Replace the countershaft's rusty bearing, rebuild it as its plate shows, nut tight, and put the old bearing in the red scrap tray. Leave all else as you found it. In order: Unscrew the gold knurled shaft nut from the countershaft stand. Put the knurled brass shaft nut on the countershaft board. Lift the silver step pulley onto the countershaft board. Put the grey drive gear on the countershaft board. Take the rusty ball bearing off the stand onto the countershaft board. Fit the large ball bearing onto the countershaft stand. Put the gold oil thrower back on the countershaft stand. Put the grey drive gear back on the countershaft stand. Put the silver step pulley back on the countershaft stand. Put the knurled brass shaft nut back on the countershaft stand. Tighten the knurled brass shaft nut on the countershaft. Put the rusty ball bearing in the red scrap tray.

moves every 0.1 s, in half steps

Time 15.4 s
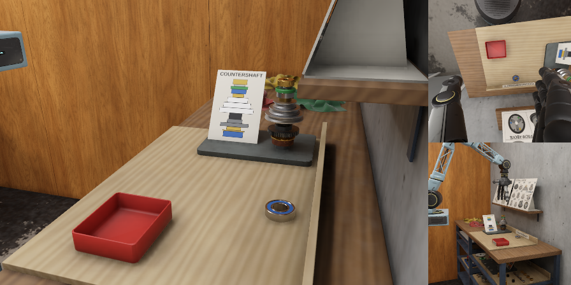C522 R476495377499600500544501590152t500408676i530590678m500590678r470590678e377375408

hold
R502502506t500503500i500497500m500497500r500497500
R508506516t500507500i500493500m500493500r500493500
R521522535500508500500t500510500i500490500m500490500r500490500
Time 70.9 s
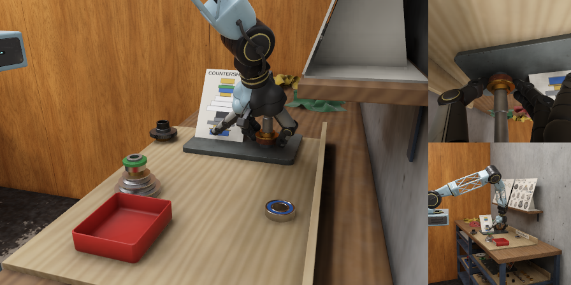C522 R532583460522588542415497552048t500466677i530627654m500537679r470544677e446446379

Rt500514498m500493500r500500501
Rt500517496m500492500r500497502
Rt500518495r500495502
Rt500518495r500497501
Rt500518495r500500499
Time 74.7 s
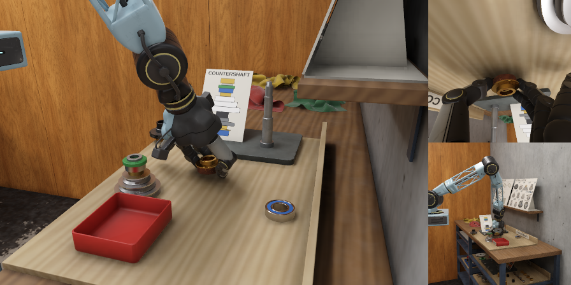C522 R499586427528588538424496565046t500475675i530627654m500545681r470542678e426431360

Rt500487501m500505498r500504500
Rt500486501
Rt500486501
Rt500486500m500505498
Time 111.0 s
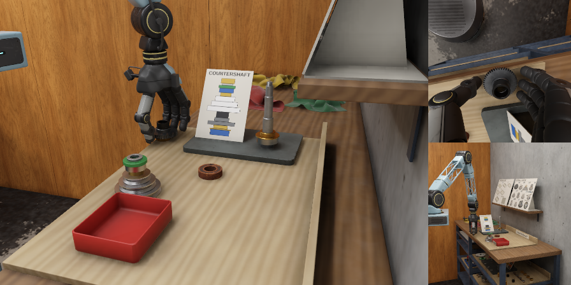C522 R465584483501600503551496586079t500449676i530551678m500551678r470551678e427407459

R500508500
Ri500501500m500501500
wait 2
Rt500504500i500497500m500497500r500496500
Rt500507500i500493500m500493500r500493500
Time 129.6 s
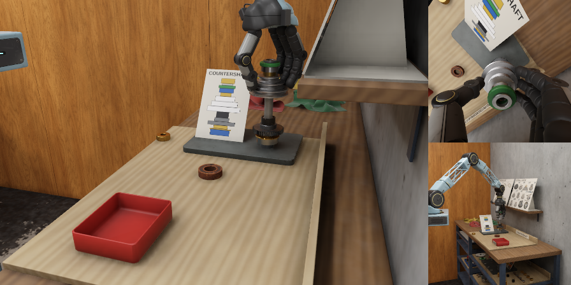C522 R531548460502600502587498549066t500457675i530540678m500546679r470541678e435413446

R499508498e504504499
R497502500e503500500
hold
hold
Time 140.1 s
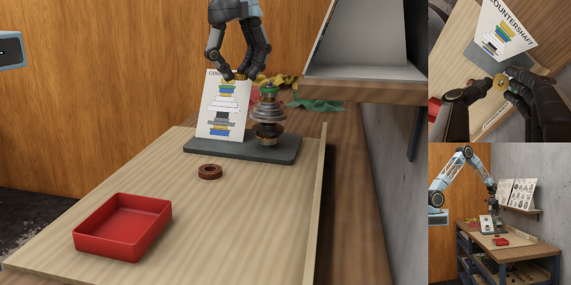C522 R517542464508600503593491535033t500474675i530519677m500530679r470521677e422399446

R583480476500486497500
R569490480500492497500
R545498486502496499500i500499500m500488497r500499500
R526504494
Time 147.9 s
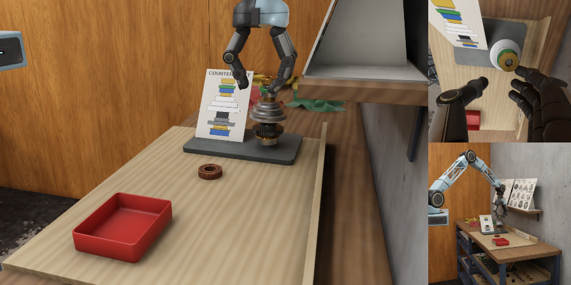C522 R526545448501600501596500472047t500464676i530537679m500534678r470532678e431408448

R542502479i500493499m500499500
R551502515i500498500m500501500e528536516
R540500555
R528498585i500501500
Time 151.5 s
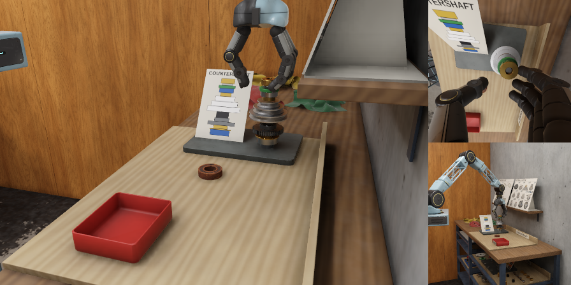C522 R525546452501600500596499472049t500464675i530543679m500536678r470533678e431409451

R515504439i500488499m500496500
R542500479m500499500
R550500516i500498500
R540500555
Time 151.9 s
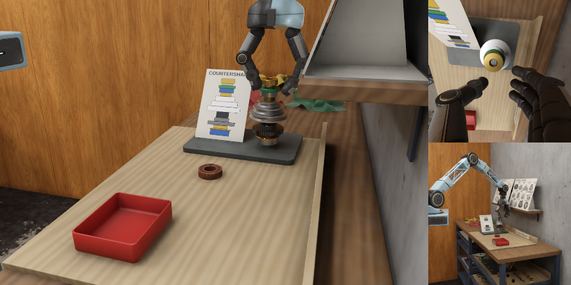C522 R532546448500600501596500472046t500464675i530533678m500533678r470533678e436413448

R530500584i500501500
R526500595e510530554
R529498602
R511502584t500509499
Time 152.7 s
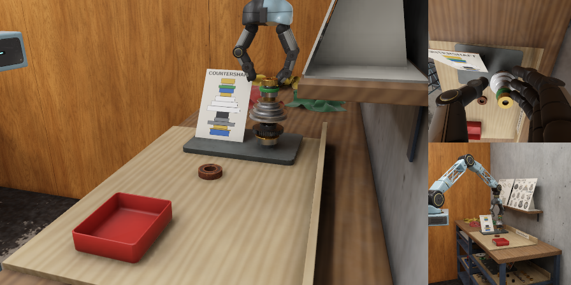C522 R532546473501600500596499472046t500464676i530534678m500534678r470536678e434415460

R469500412
R467500393r500489499
R468500397r500491499
R490500418m500490498r500498499
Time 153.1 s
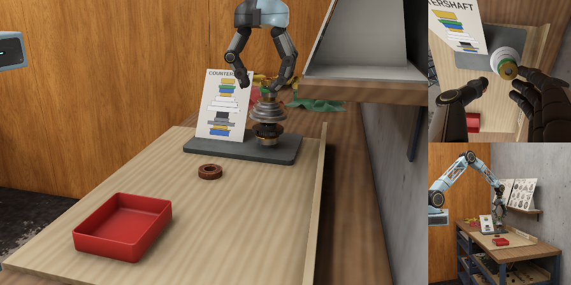C522 R526546454501600501596499473049t500464676i530543679m500537678r470534678e431409451

R513502437i500490499r500501500
R536500478i500494499m500499500r500501500
R545502517i500498500
R538500556
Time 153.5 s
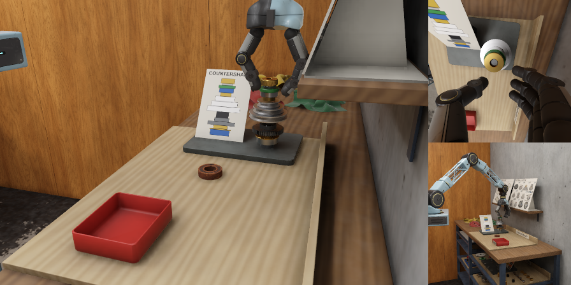C522 R533546450500600500596500472046t500464676i530533678m500534678r470534678e436413448

R528500585i500501500
R524500596
R530498600e509530552
R510502579t500506499
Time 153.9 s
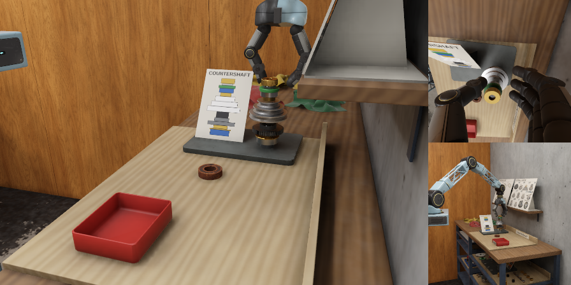C522 R539546470500600500596500472048t500462676i530534678m500534678r470534678e438420457

R480500555
R457496514t500501500
R452498480
R463500442
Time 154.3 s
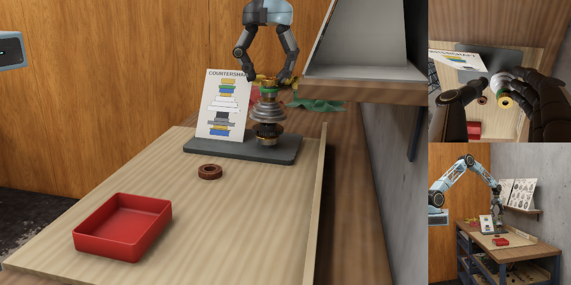C522 R531546472501600500596499473047t500464676i530534678m500534678r470540679e434415460

R469500412
R467502393r500489499
R468500397r500491499
R488500419m500490499r500498500
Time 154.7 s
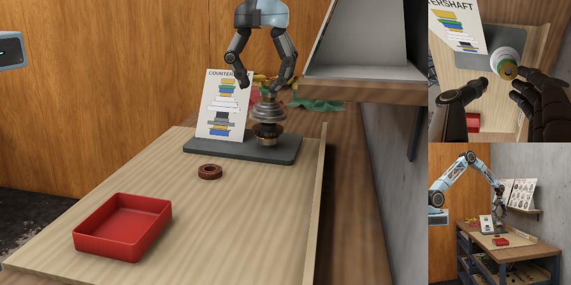C522 R526546452501600500596499472048t500464676i530542679m500535678r470533678e432409451

R512502439i500490499m500497500
R538500480i500494499r500501500
R544500516i500498500r500501500
R518502550
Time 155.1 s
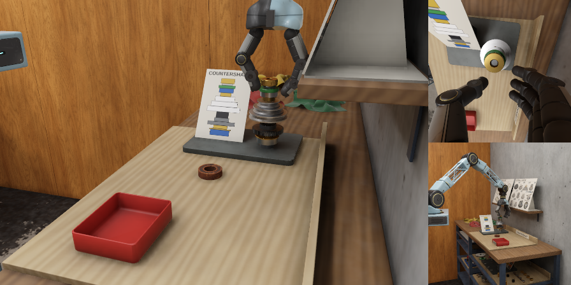C522 R532546448500600501596500472047t500464676i530534678m500534678r470533678e435413448

R489502566
R484500547
R494498515
hold
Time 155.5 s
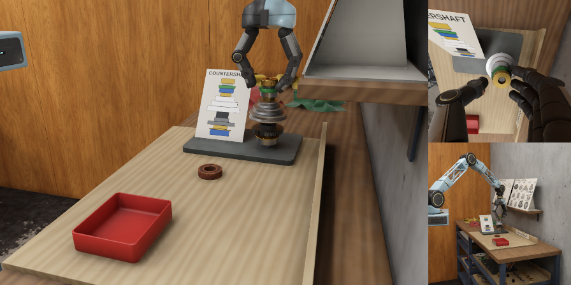C522 R530547458500600500596500472047t500464676i530534678m500534678r470534678e434413453

R499500498
hold
hold
Rt500511500i500489500m500489500
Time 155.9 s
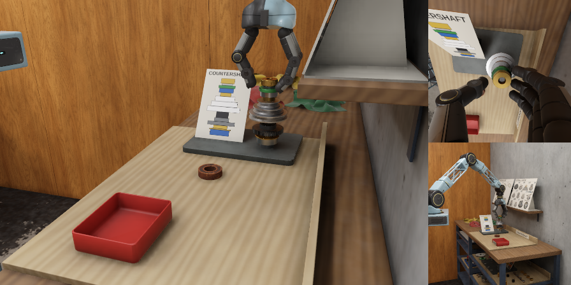C522 R530547458500600500596500472046t500464676i530533678m500533678r470534678e434413453

Rt500521498i500483496m500483496
Rt500530488i500483495m500483495
Rt500531484i500491497m500502499
Rt500531483i500487497m500489500
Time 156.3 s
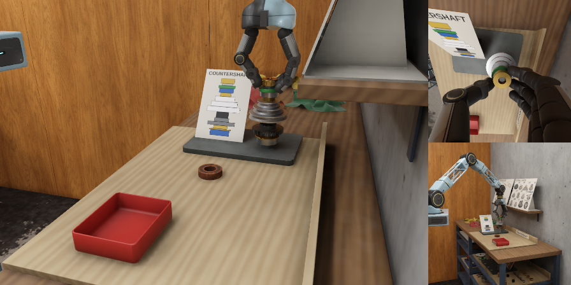C522 R530547458500600500596500472027t500478673i530525676m500529678r470534678e434413452

Rt500530482i500484495m500484497
R504498499t500529482i500482495m500483497
Rt500529481m499484496
Rt500529482i501481494m499484496
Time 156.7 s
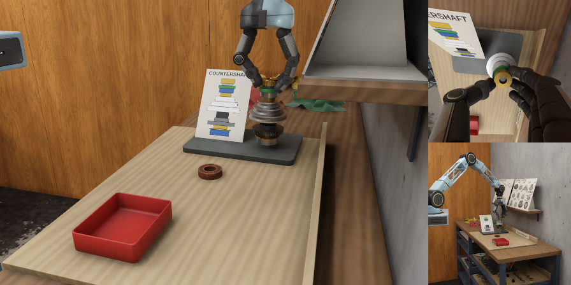C522 R530547458501600500596499472026t500481672i530526677m500530679r470534678e434412452

Ri501481494m499484496
Ri501481494m499483496
hold
R504498499500502503500
R503498500500516503500
R503498503500530503500
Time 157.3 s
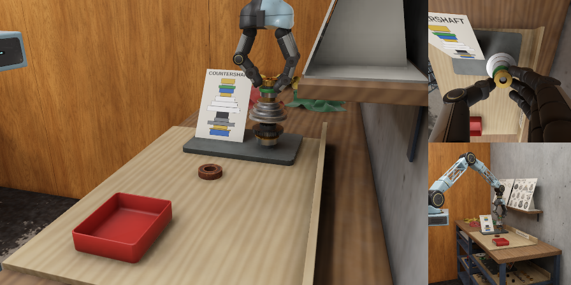C522 R530547458502600500594498465026t500481672i530526677m500530680r470534678e433412453

R503498503501534504500
R503498503501534504500
R503498503500534503500e502510524
R503498503498530504500
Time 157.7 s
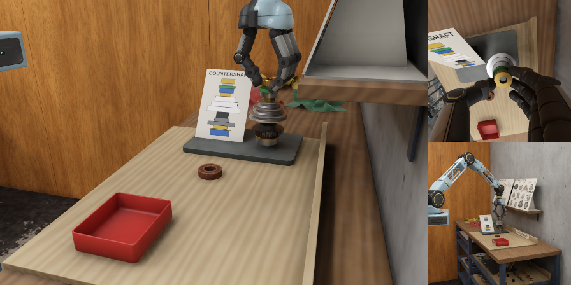C522 R529547459502600500583498444026t500482671i530526677m500531680r470534678e432412457

R504498502499522506500
R504498499501516504500
R504498499501512504500
R504498499501512504500
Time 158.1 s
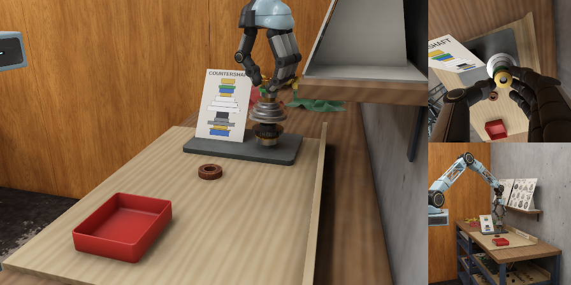C522 R529547459502600500578499437026t500482671i530526677m500531680r470534678e432413459

R504498499501512504500
R504498499500512503500
R504498499500510503500
R503498500501512504500
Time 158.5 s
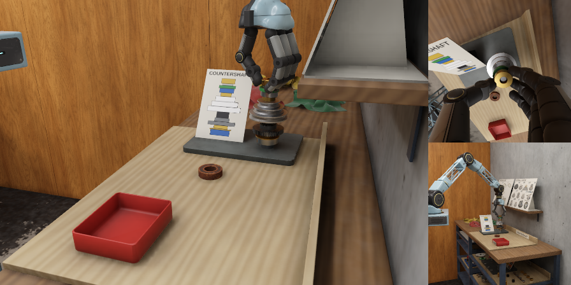C522 R529547459502600500575498434025t500482671i530526677m500531680r470534678e432413459

R500500500500500500500
hold
hold
hold
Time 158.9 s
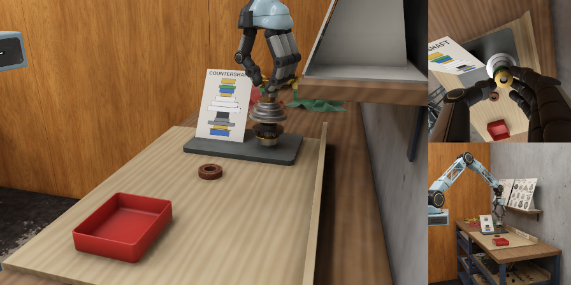C522 R529547459503600499576497435025t500483671i530526677m500531680r470534678e431412460

hold
Rt500501497i500512500m500510500r500507500
Rt500482501i500511500m500513500
Rt500482500i500511500m500513500
Rt500481501i500512500
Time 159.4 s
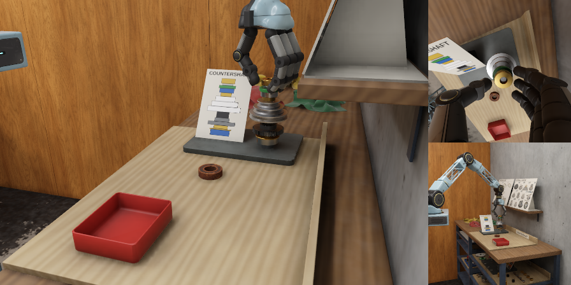C522 R529547459502600500575498434046t500472671i530536677m500542680r470540678e432412460

Rt500484503i500507501m500500499
Rt500491504i500502501m500497499
Rt500495504
Rm500498499
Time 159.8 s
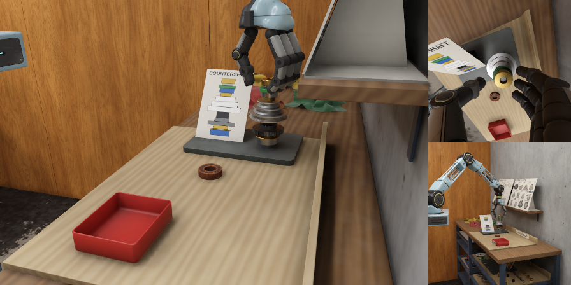C522 R529547459502600500575498434060t500458675i530541678m500541679r470540678e432413459

hold
Rt500500501
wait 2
R499486498500498500500t500496500i500503500m500504500r500504500
R497474497t500493500i500507500m500507500r500507500
R488476489500502500500
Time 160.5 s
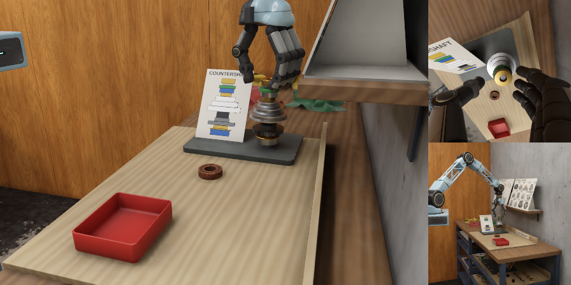C522 R529544459502600500575498434066t500455676i530543678m500544678r470544678e431411459

R477492478500506500500
R462522463501514502500
R452546451501522502500
R446560446500526503500
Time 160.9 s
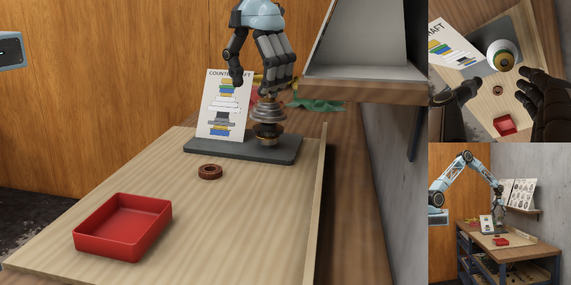C522 R523546453501600500570499429073t500451676i530547678m500547678r470547678e429408457

R444564445500530503500
R444568445501530502500
R446566443501530502500
R443564443500530503500
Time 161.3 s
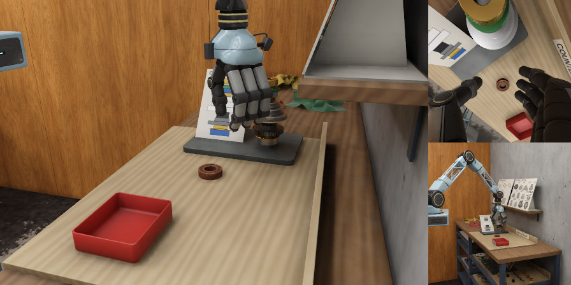C522 R511561441500600501553500415073t500451676i530547678m500547678r470547678e431409454

R444564445500530503500
R454562453501524502500
R464554462500518500500
R478540476500510500500
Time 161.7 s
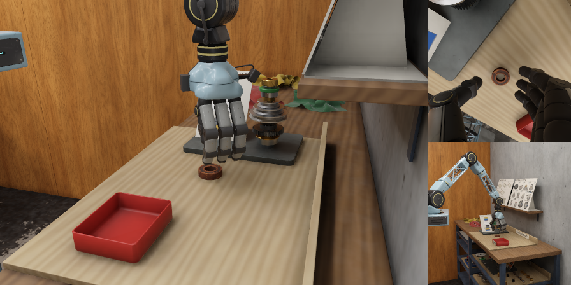C522 R499576429499600501533501406073t500451676i530547678m500547678r470547678e435413449

R490526490500504500500
R496516498
R498510501
hold
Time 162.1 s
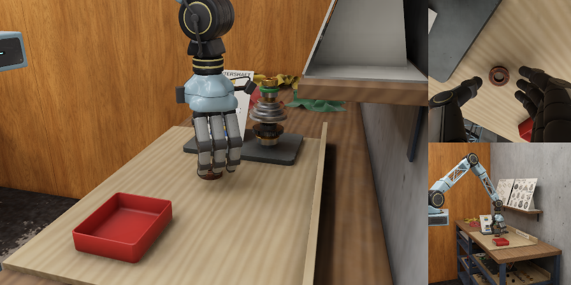C522 R498580428499600501531501405073t500451676i530547678m500547678r470547678e437415448

hold
hold
hold
R501512502497500500500t500504500i500497500m500496500r500497500
R503524503t500505500i500495500m500495500r500495500
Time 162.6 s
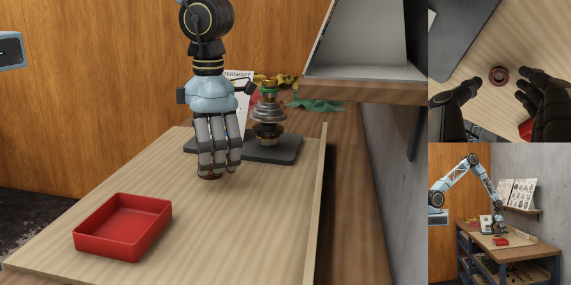C522 R498581428499600500531501405072t500451676i530547678m500547678r470547678e437416449

R501528504
R501524502i500499500m500499500r500499500
R500514500t500501500i500499500m500499500r500499500
R500508500i500499500
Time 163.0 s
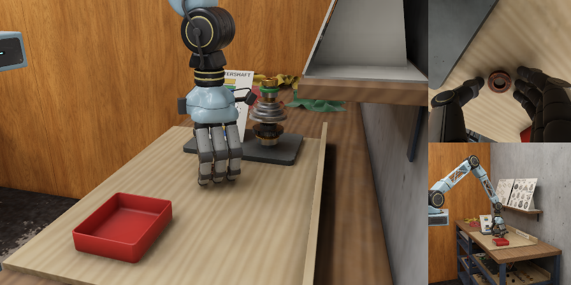C522 R498586429499600500531500405064t500455676i530543678m500543678r470543678e440419449

hold
Ri500499500
Rm500499500r500499500
Ri500499500
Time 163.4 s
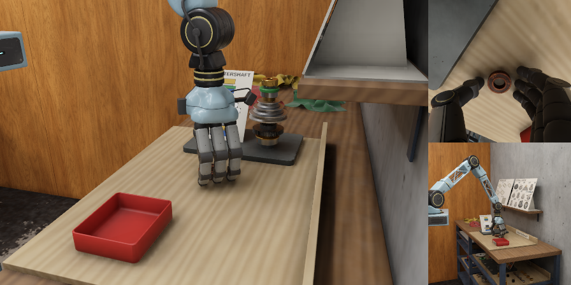C522 R498586429499600499531500405064t500455676i530543678m500542678r470543678e440419449

Rt500502500i500498500m500498500r500498500
Rt500505500i500495500m500495500r500495500
Rt500508500i500492500m500491500r500491500
Rt500511500i500489500m500489500r500489500
Rt500512500i500488500m500488500r500488500
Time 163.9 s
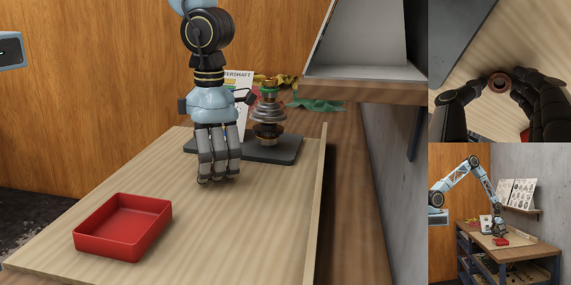C522 R498586429499600500532500405049t500463676i530534678m500535678r470534678e440419449

Rt500502500i500499500m500499500r500499500
Rt500504498i500502499m500498499r500501499
Rt500507497i500501499m500496498r500501499
Rt500508498m500495499r500498499
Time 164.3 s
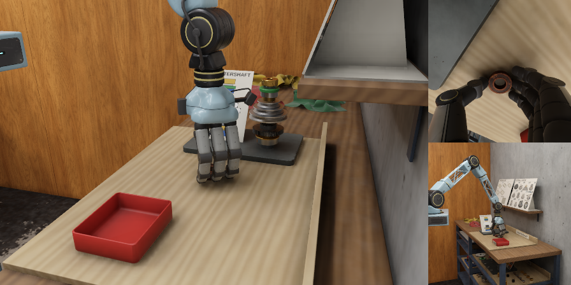C522 R498586429499600500532500405048t500465675i530533677m500536677r470532677e440419449

Rt500509499i500497500m500493500r500497500
Rt500508499
Ri500497500r500498500
Rt500508498i500497500m500491499r500497500
Rt500509498
hold
R500502497
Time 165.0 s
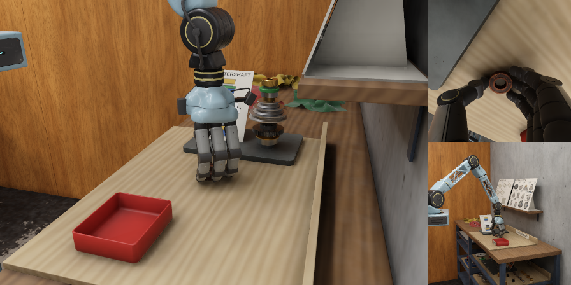C522 R498586429499600499532500405047t500466676i530528677m500536678r470527677e440419449

R500490497
R496476493
R484464474500506500500i500499500m500487498r500499500
R470458450499514498500
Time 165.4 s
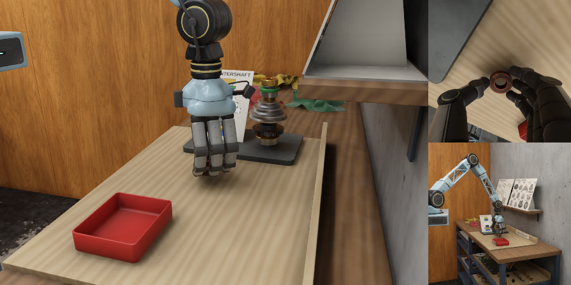C522 R496581425499600499528499404047t500467676i530527677m500537679r470526677e437416448

R457466429497522500500
R450474417496530501500e482474481
R449482412496534501500e486480480
R448486411496534501500e488484476
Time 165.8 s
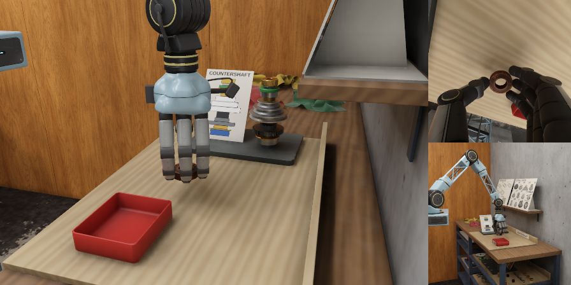C522 R485576407499600497506497400047t500467676i530527677m500537679r470526677e433409443

R447488409496534501500e491488474
R448488411496532501500
R449486412496532501500
R448488414494532502500
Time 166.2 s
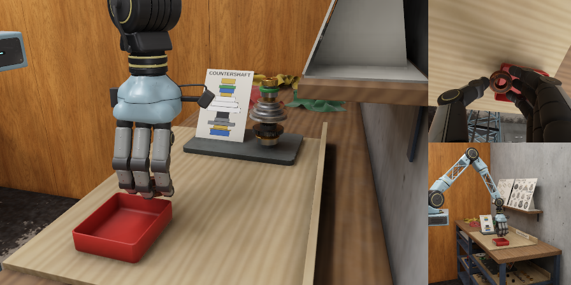C522 R474573388498600494481494402047t500467676i530527677m500537679r470526677e431406436

R452490423497526503500
R464492437497518503500
R477500456498510501500
R485506476498504501500
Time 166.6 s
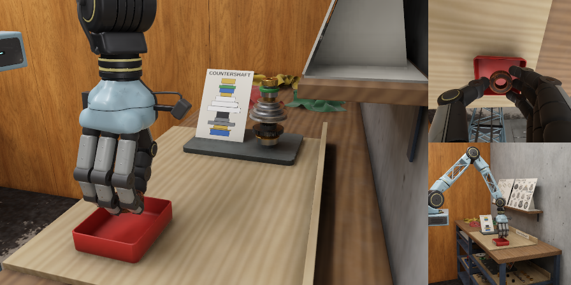C522 R466572376496600494470493405047t500467676i530527677m500537679r470526677e431405429

R491508489
R497506497
R500502500
hold
hold
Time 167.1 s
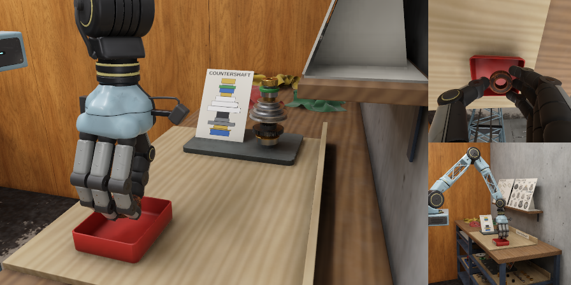C522 R466574375496600493470492405047t500467676i530527677m500537679r470526677e431406429

R500512500
R500526500
R500540500
R500542500
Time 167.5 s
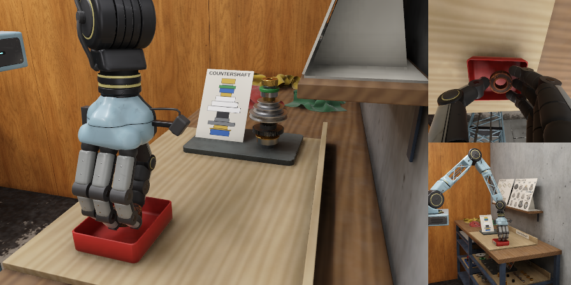C522 R466579375496600493470492405047t500467676i530527677m500537679r470526677e434410427

R499534498499500498500
R499522498
R499512498
hold
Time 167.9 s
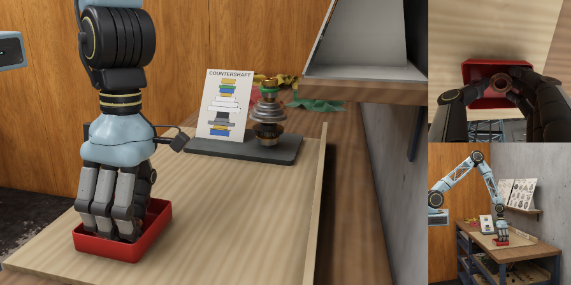C522 R466584375496600492470491405047t500467676i530527677m500537679r470526677e437413425

R500506500
hold
R499504498
hold
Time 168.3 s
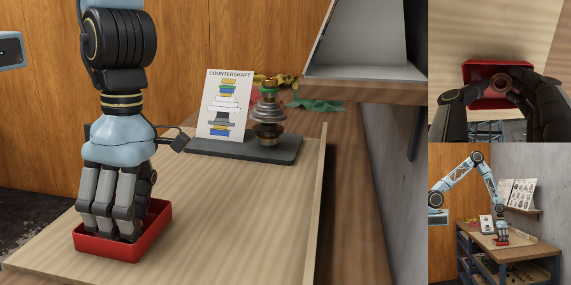C522 R466584375496600491470491405046t500467676i530527677m500537679r470526677e438413426

R500500500500500500500
hold
Rm500486497
hold
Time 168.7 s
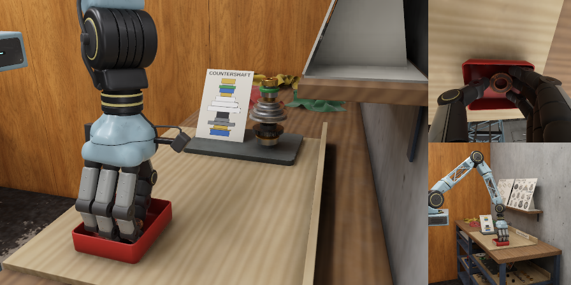C522 R466584375496600491470490405047t500467675i530527677m500537679r470526677e438413426

hold
Rm500487497
Rt500507499m500486496
hold
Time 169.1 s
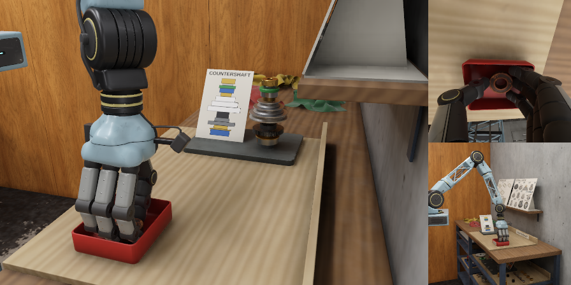C522 R466584375496600491470490405046t500467676i530527677m500537679r470526677e437413426

Rm500487497
R500502500t500504499m500494499
R499504498503500500500t500501500m500500501
Rt500499500i500501500m500501500r500501500
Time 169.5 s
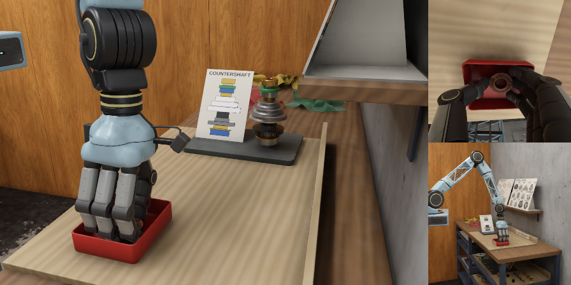C522 R466584375496600492470491405047t500467676i530527677m500537679r470526677e437413425

Rm500501500
Rt500499500i500502500r500502500
Rt500498500i500503500m500502500r500503500
Rt500493499i500507500m500506499r500507500
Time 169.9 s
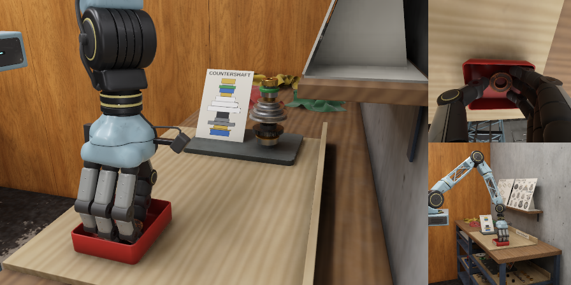C522 R466584375496600492470491405049t500466676i530528677m500538679r470527677e437413425

Rt500490500i500510501m500508499r500511501
Rt500489500i500509501m500509499r500510501
Rt500491501m500509500
R500496500t500492500m500509500
